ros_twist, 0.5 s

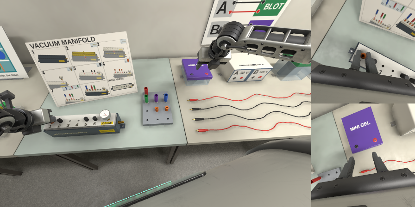R 497 -388 165, 43 -16 -89, -35 -94 0, 50. L 468 305 95, 50 1 -86, 2 -100 0, 15. Base. Head -18 54. Camera 107 -23 539, 56 -18 -81, -31 -95 0

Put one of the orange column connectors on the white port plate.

right_twist: {linear: {x: 0.000, y: 0.000, z: 0.000}, angular: {x: 0.00, y: 0.00, z: 0.00}}
right_gripper: {position: 0.050}
left_twist: {linear: {x: -0.007, y: 0.000, z: 0.025}, angular: {x: 0.00, y: 0.00, z: 0.00}}
left_gripper: {position: 0.000}
cmd_vel: {linear: {x: 0.000, y: 0.000}, angular: {z: 0.000}}
head: {pan: 0.00, tilt: 0.00}
